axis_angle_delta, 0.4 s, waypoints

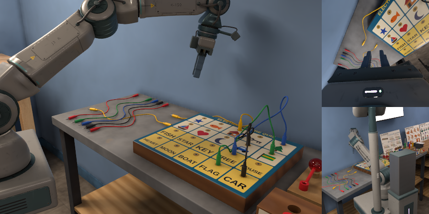R 663 -46 1015, -19 12 -97, -56 -83 0, 24. Base. Camera 96 -759 1222, 48 81 -34, 86 -51 0

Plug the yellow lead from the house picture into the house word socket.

position: 0.1 4.1 -7.1; rotation: 0.45 0.41 -0.79 28.8
base: 0.0 0.0 0.0
